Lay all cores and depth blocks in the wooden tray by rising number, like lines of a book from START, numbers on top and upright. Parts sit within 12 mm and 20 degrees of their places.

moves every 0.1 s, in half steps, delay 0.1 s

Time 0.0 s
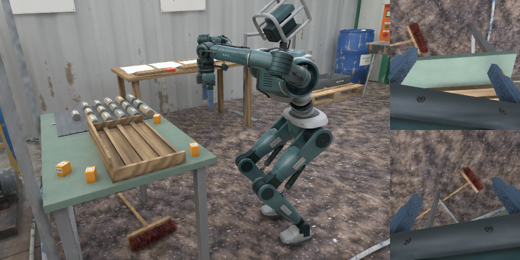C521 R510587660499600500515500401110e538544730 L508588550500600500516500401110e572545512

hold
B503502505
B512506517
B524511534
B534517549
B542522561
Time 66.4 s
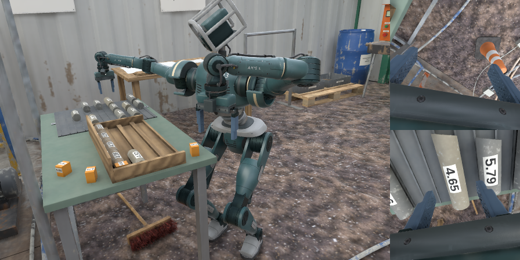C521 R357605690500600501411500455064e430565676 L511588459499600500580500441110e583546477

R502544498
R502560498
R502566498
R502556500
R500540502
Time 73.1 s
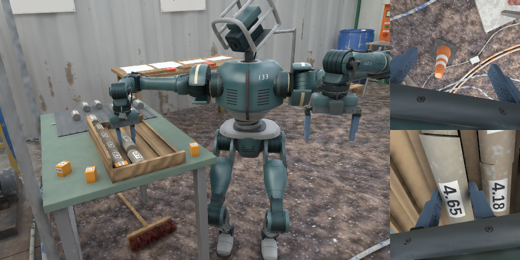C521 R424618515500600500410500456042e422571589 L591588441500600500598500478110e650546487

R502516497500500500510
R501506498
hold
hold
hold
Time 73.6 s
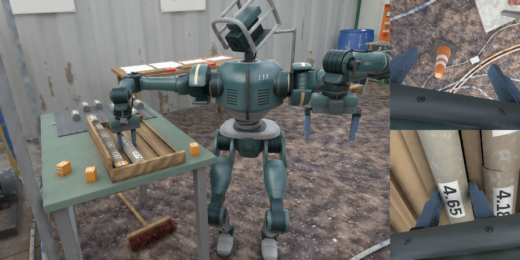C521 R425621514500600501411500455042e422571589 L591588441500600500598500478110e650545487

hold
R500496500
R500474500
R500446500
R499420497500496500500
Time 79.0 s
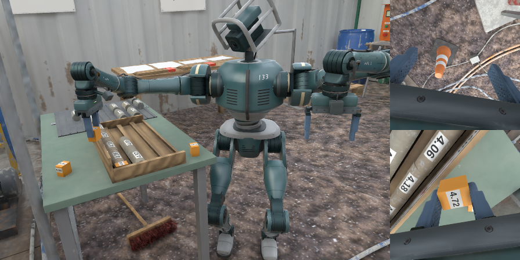C521 R406592484498600500483499401041e424567550 L591588441500600500598500478110e650545487

R510500572501536498500
R511502570500536500500
R511502570500536500500
R511500570501538498500
R511504570501538498500
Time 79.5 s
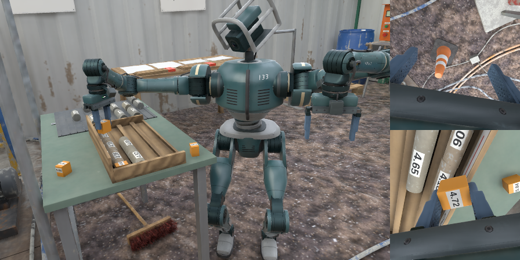C521 R408592502498600499453499412041e420570569 L591588441500600500598500478110e650545487

R510510569500536500500
R510518572500536500500
R511524570501536498500
R511534570501536498500e517512576 Le500500500
R510542569500536500500e521516576
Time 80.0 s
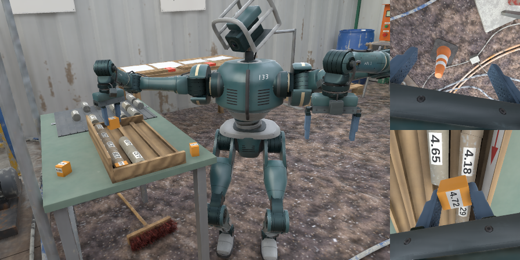C521 R412597523499600500423499436041e422571589 L591588441500600500598500478110e650545487

R510540562500532500500
R508534553501528498500
R505520529500516500500
R502508511500506500500
hold
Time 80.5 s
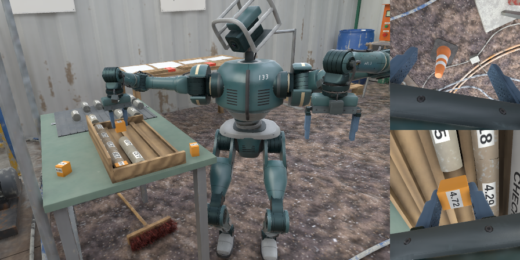C521 R414605536499600500411499455041e428574606 L591588441500600500598500478110e650545487

hold
R500506500
R499516497
R501538498
R501556498
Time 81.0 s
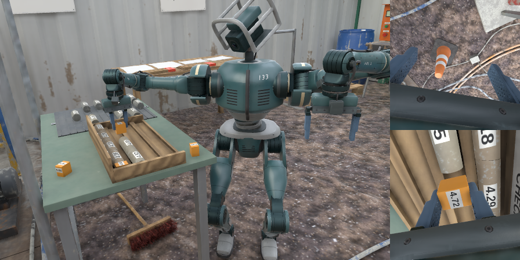C521 R414608535499600500410499455041e428574606 L591588441500600500598500478110e650545487

R502554497
R503542492
R502528494
R502516497500500500511
hold
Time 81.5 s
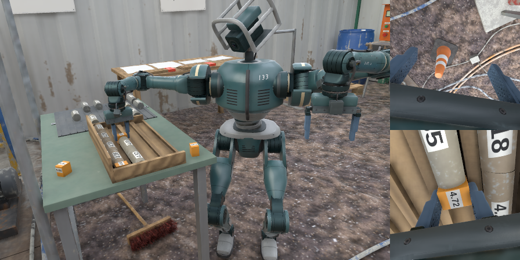C521 R414620535499600500410499456041e429573608 L591588441500600500598500478110e650545487

R501502498
hold
R500496500
R500470500e501508496
R499444504
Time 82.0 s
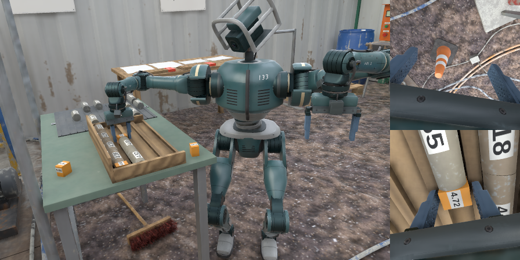C521 R414619534499600501410500455052e429573608 L591588441500600500598500478110e650545487

R504432527
R511436555500500500512e519492537
R517460583e543478569 Le498496499
R520486597e565464591
R518498596e574458587
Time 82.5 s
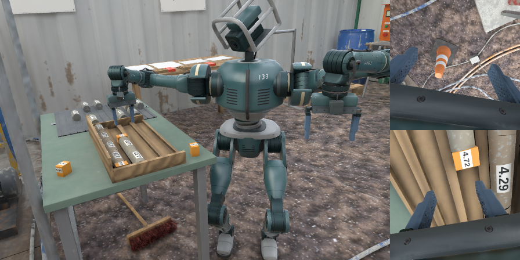C521 R417605548499600500410499455064e433572615 L591588441500600500598500478110e650545487

R515498582501498498500e572454572
R511500548e544472539
R505500515500500500500e516492513
hold
hold
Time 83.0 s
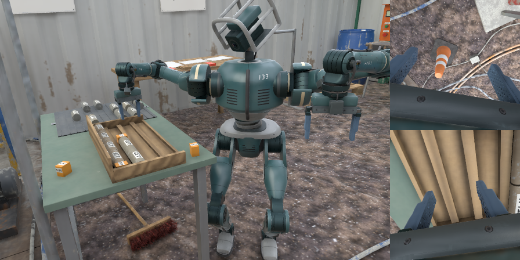C521 R420605562499600500411499455064e447564631 L591588441500600500598500478110e650545487

B499499500
B495497500
B488494500
B479489500
B471485500
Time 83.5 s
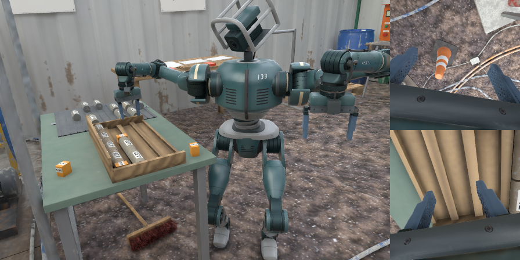C521 R419605565499600500411499455064e447564633 L590588445500600500598500478110e649545490

B463481500
B456477500
B450473501
B446471501
B443470500
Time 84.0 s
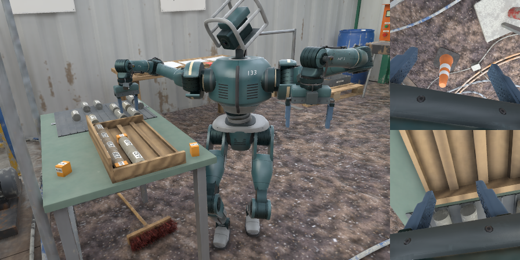C521 R412605590499600500411499455064e440564656 L583588470500600500598500478110e643545513

B441469500
B439468501
B439468501
B441469500
B444471500
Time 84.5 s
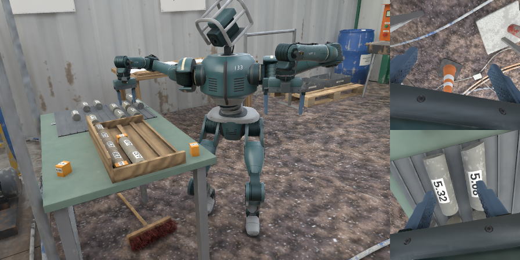C521 R402605626499600500411499455064e431564691 L574588506500600500598500479110e634545548

B448473500
B453475500
B459478501
B467482501
B475487500
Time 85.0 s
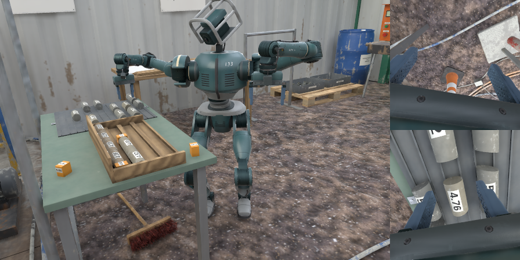C521 R394605654499600500411499455064e422564721 L566588534500600499598500479110e626545578

B483491500
B491496500
hold
hold
hold
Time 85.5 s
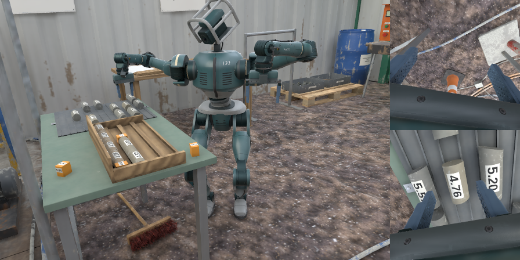C521 R393605661499600500411499455064e420564730 L565588541500600500598500479110e623545587

hold
hold
R499502502
R494518513500502500500
R487536523
R491556518
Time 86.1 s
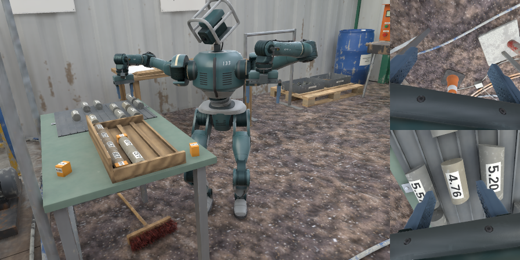C521 R392608662499600500411499455064e421564730 L565588541500600500598500479110e623545587

R496568507
R500560500
R500542500e501512503
R500522500e501510503
R500508500
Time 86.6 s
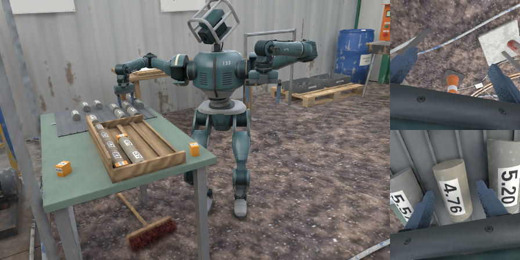C521 R391622664499600500411499455064e423566732 L565588541500600500598500479110e623545587

hold
R500500500500500500460
R500498500500500500460
R500498500500500500460
R500500500500500500460
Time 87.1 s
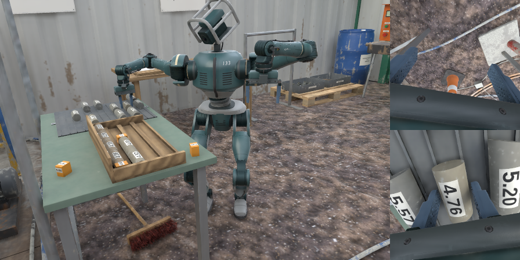C521 R391622664499600500411499455044e423566732 L565588541500600500598500479110e623545587

R500500500500500500460
R500500500500500500490
R500496500500500500490
R500472500500500500490
R501444498
R502424487
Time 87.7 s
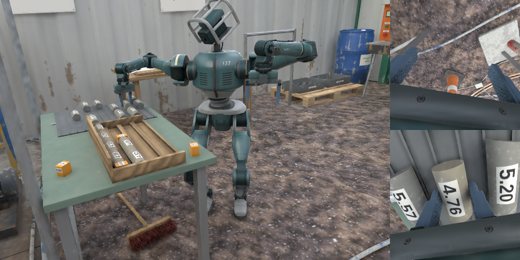C521 R391620664499600500411499455042e423566732 L565588541500600500598500479110e623545587

R504418469
R509446436e453478455
R513480408e440476436
R514500396e432492421
R515500395e432514411
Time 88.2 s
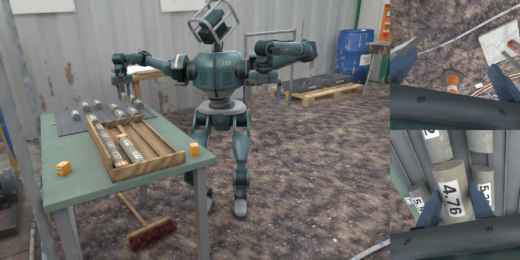C521 R393605648499600501411500455042e414561722 L565588541500600500598500479110e623545587

R515500395
R515500395
R515500395
R515498395
R514500396
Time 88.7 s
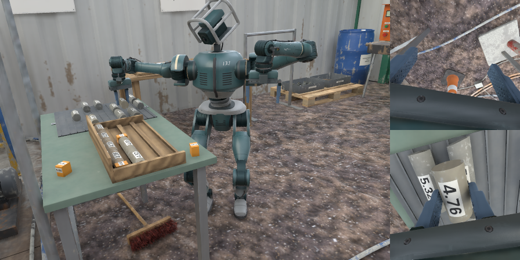C521 R397605620500600501410500455042e397567695 L565588541500600500598500479110e623545587

R515500395e481540381
R515498395e493530385
R515498395e503520387
R515500395e512512392
R515500395e518496397
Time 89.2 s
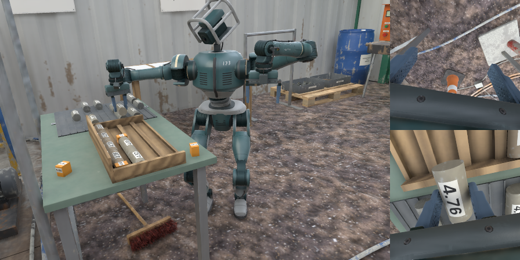C521 R401605591500600501410500456042e394577664 L565588541500600500598500479110e623545587

R515498395e523478405
R515496395e532480406
R513496393e538484403
R514500396
R513500405
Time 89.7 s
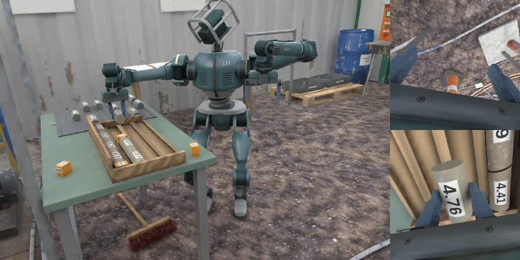C521 R406605562500600501410500456042e402574636 L565588541500600500598500479110e623545587

R510498420
R505498453
hold
R496498499
hold
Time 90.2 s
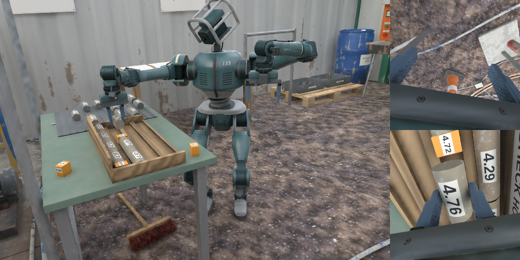C521 R408605549499600501410500455042e412571621 L565588541500600500598500479110e623545587

R500498500
R500500500
R499508502499498502500
R499522502
R499542502
R500558500
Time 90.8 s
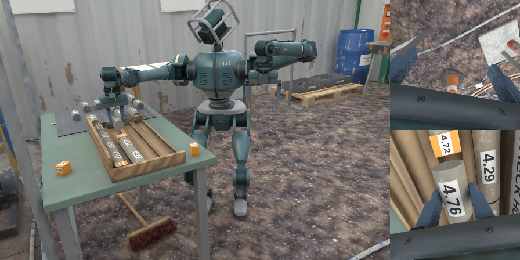C521 R407608549499600500411499455042e411572622 L565588541500600500598500479110e623545587

R501554496
R503540492
R504526493
R502516497500500500510
hold
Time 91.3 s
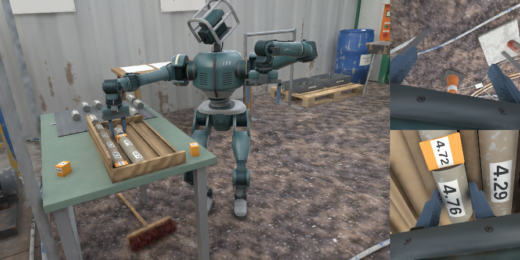C521 R408620547499600500411499455042e411577622 L565588541500600500598500479110e623545587

hold
hold
R500496500
R500472500
R498444503
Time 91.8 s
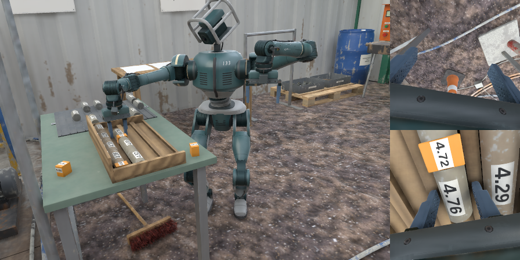C521 R408621547499600500411499455052e411578622 L565588541500600500598500479110e623545587

R485428519
R468430541500500500512
R449454562
R436484578
R432500584
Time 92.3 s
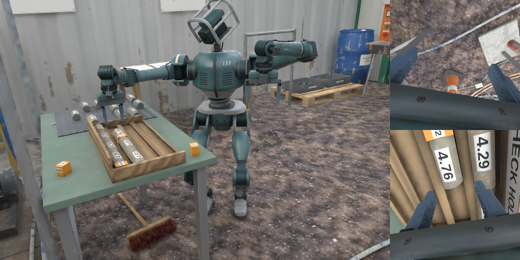C521 R401605555499600500411499455064e407572628 L565588541500600500598500479110e623545587

R431502586
R431500586
R429500585
R430500583
R430500583
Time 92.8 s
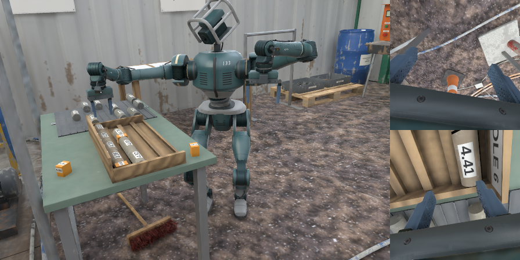C521 R382605578499600500411499455064e396573649 L565588541499600500598500479110e623545587

R432500584
R432500584
R437500576
R448500564
R470500538
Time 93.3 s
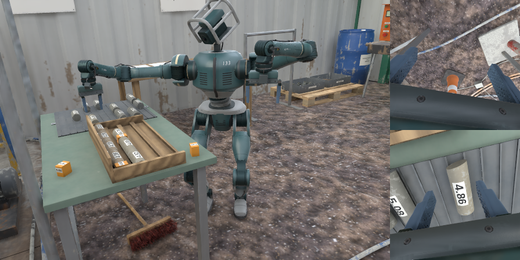C521 R364605601499600500411499455064e393573667 L565588541500600500598500479110e623545587

R489500512
hold
hold
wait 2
R501500498
R502500497
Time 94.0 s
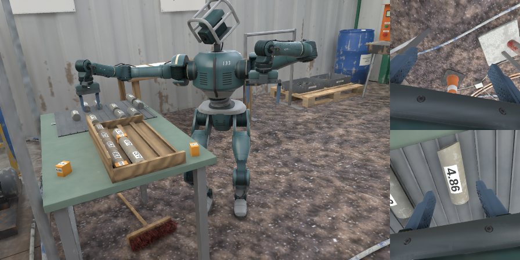C521 R360605606499600500411499455064e393573670 L565588541500600500598500479110e623545587

hold
hold
hold
R499538502501500498500
R499574502501502498500
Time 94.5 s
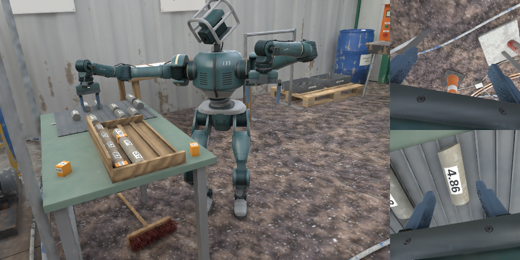C521 R360606605499600500411499455064e393573670 L565588541500600500598500479110e623545587

R499582502
R499566502
R500540500
hold
R500500500
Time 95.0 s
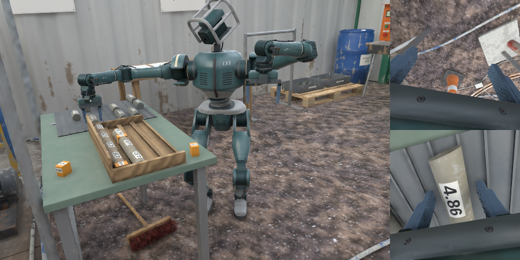C521 R360623605499600501411500455064e393575672 L565588541500600500598500479110e623545587

R500498500498500499460
R500498500498500499460
R500500500500500500460
R500500500500500500460
R500500500500500500460
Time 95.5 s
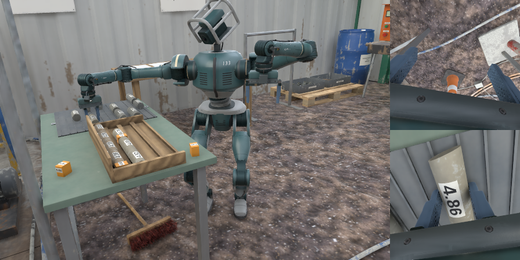C521 R360622605500600500411500455042e393575673 L565588541500600500598500479110e623545587

R500500500500500500490
R500496500500500500490
R500470500500500500490
R502440497
R513420487
R528418473
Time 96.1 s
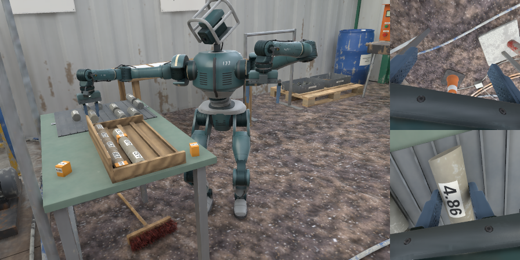C521 R360614605500600500410500455042e393574672 L565588541500600500598500479110e623545587

R552446451
R572480432
R578498422e504498447
R578500422e508498441
R580498423e512500436
